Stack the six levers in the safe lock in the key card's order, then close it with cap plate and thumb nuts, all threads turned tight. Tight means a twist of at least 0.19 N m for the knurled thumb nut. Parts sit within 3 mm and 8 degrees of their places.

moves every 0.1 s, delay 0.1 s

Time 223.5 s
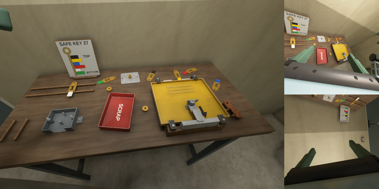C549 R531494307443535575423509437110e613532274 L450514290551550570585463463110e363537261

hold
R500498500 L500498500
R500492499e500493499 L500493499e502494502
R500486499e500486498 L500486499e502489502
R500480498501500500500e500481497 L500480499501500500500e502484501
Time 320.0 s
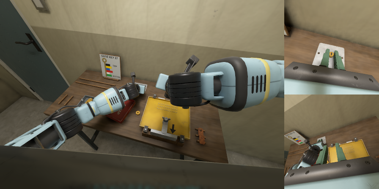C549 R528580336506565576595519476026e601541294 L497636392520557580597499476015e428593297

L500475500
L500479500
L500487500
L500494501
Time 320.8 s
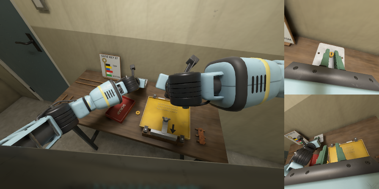C549 R528580336506564576595519476026e601541294 L497625392520557580597500476015e426590299

L480499488
L469498481
L462498476500501500500
L457498473
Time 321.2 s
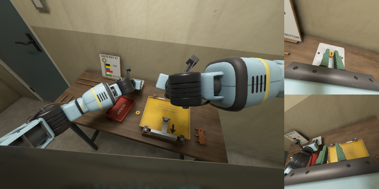C549 R528580336506564576595519476026e601541294 L486625386520557580597500476015e411591294

L457498472
L456498472
L456498473e456495472
L456497473500501500500e458491470
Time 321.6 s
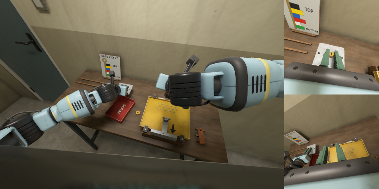C549 R528580336506564576595519476026e601541294 L467624373520557580597500475015e391589283

L456498472
L456497473
L456499472
L456497473
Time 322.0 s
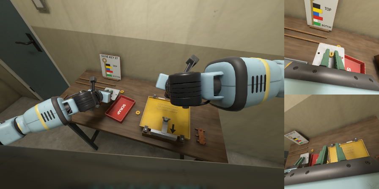C549 R528580336506565576595519476026e601541294 L447623361521557579597500474015e373582269

L456497473500501500500
L456497473
L458497474
L463498477
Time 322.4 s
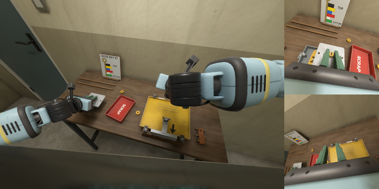C549 R528580336506564576595519476026e601541294 L428622349522557579596500473015e360567254

L469498481
L478499486
L486499491
L494499496
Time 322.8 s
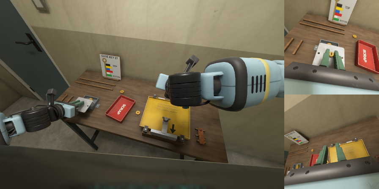C549 R528580336506564576595519476026e601541294 L416621342522557579596500473015e356557246

hold
L500500500
hold
L500500502
L502502510
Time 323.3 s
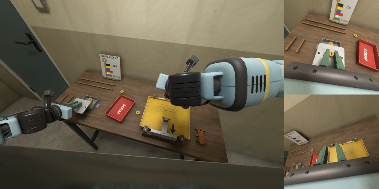C549 R528580336506564576595519476026e601541294 L415621341522557579596500474015e356557246

L504505518
L506508525
L506509528501500500500
L506509524
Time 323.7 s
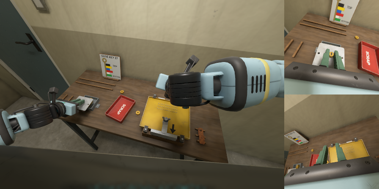C549 R528580336506564576595519476026e601541294 L417624350522557579596500473015e359566252

L504508516
L502506508
L500506502
L500506500
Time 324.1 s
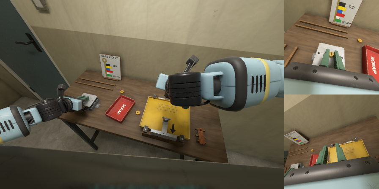C549 R528580336506564576595519476026e601541294 L418627356522557580596500473015e361570255

L500505500
L500504500
L500504500
L500504499
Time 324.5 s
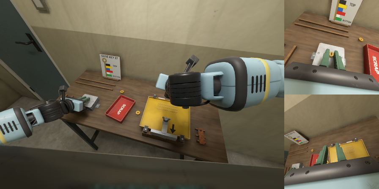C549 R528580336506564576595519476026e601541294 L418630356522557579596500473015e362571256

L500504499
hold
hold
L500500500
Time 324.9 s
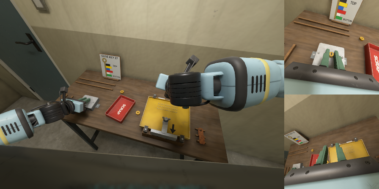C549 R528580336506564576595519476026e601541294 L418631356522557579596500473015e362572255

hold
L500500500500500500515
hold
hold
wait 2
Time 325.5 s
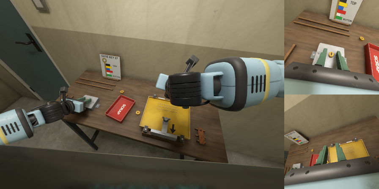C549 R528580336506564576595519476026e601541294 L418631356522557579596500473030e362572256

hold
L501491496
L506482492500502500500
L522481489499505501500
L540486488497508502513
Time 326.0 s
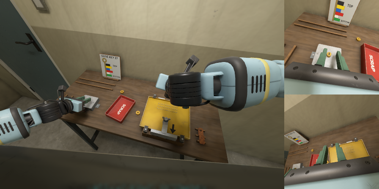C549 R528580336506564576595519476026e601541294 L423626353525557578595500470030e361569255

L549489487497510502500
L551491487497511502500
L552491486496511502500
L552490486496511502500
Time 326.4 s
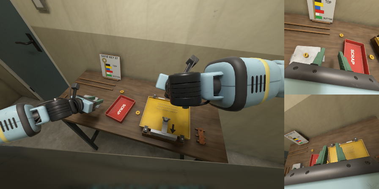C549 R528580336506564576595519476026e601541294 L445621347534562571589501455043e365572263

L551491486497511502500
L551491486497510502500
L551491486497510501500
L550494487497511501500
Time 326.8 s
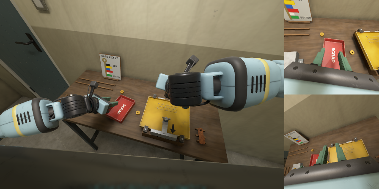C549 R528580336506564576595519476026e601541294 L468617341543566562581501442043e374578274

L549505486496511502500
L545515487497509502500
L534523491498507501500
L523526493498505501500
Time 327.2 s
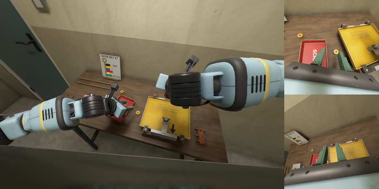C549 R528580336506565576595519476026e601541294 L487622335549570552572501431043e386584282

L515522495499503500500
L509514497500502500500
L504507499
hold
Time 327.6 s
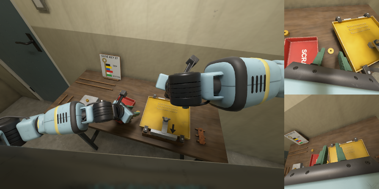C549 R528580336506564576595519476026e601541294 L492629334551571550570501428043e390588283

hold
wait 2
L504507505500500500494
L508514509
L509517509
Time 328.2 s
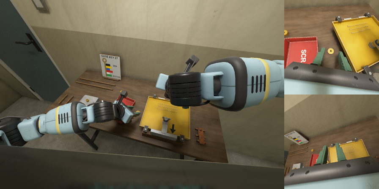C549 R528580336506564576595519476026e601541294 L493631335551570550570500428037e392590284

L507516507
L505513504
L502510503
L501505502
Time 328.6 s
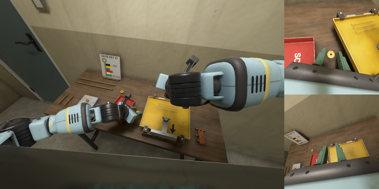C549 R528580336506564576595519476026e601541294 L496638338551571550570500428037e395592284

L500502501
hold
L500500499499500500463
hold
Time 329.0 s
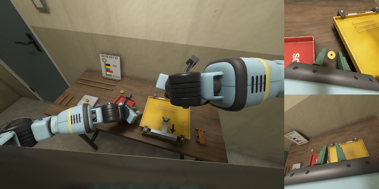C549 R528580336506564576595519476026e601541294 L496639338551571549570500428036e396592284

hold
hold
hold
hold
L500492500
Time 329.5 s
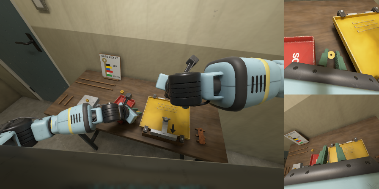C549 R528580336506564576595519476026e601541294 L496639338551571549570500428022e396592284

L500483501
L500477501
L500476500
L500480500
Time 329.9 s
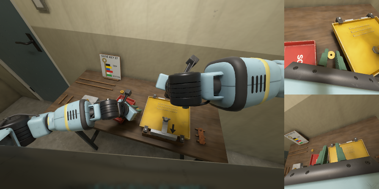C549 R528580336506564576595519476026e601541294 L496630338551571549570500428022e394588287

L500486500
hold
hold
hold
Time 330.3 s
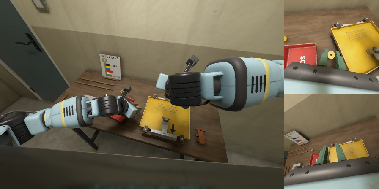C549 R528580336506564576595519476026e601541294 L496626338551571549570500428022e394587287

L492499502501496500500
L482499503501492500500
L472500503500488500500
L465500504500484500500
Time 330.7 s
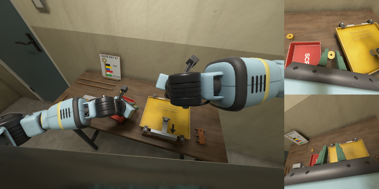C549 R528580336506564576595519476026e601541294 L488626339545571555577500436022e390587284

L462500505500482500500
L460500505500482500500
L460500505500481500500e486502484
L460499505500481500500
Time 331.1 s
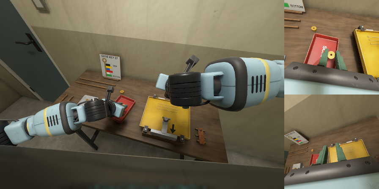C549 R528580336506564576595519476026e601541294 L471626342528571565592500460022e383587277

L460500504500482500500
L459500504500482501500
L459500504500481501500
L460499504500481500500
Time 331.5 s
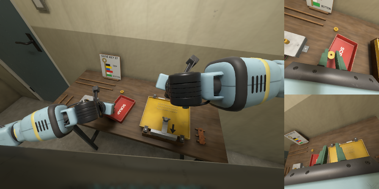C549 R528580336506564576595519476026e601541294 L453626343509571570599500488022e378586272

L460499504500482500500
L461500503500483500500
L466500502500484501500
L471500502500486501500
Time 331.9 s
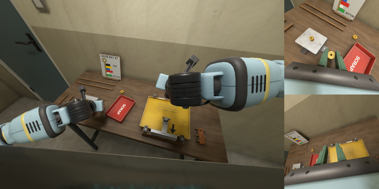C549 R528580336506564576595519476026e601541294 L436626345490571570599500514022e374584268

L479500501500491500500
L487500501500494500500
L494500501
L498500500
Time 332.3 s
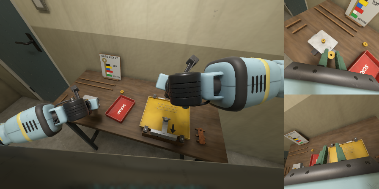C549 R528580336506564576595519476026e601541294 L429626345483571568597500524022e373583267

hold
hold
L499500507
L497501514
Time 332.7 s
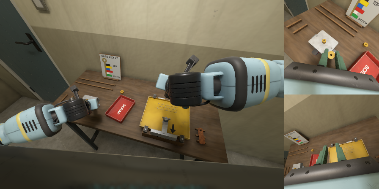C549 R528580336506564576595519476026e601541294 L429626346483571568597500524022e373583268

L496502517499500500500
L496503517
L498503512
L499505506
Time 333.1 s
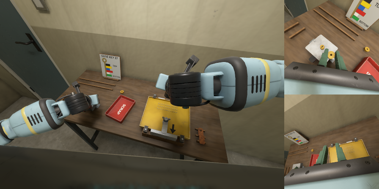C549 R528580336506564576595519476026e601541294 L427627353483572568597500524022e375583270

hold
hold
L500500500
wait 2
L500501500
L499503500499500500500
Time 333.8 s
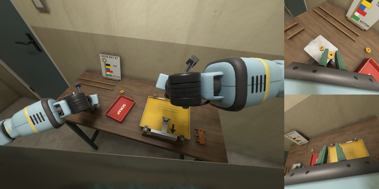C549 R528580336506564576595519476026e601541294 L427628354483571568597500524022e375583270

L499504500
L500504500
L500504500
L500503500
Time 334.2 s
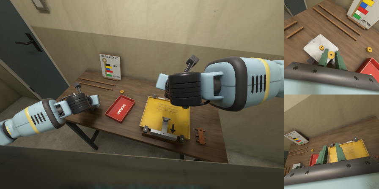C549 R528580336506564576595519476026e601541294 L427630354483572567597501524022e375584270

hold
hold
L500500500500500500514
hold
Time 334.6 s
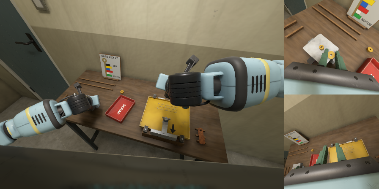C549 R528580336506564576595519476026e601541294 L427630354483572567597500524027e375584270

hold
hold
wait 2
L500496500497500499500
L500493500493500498500
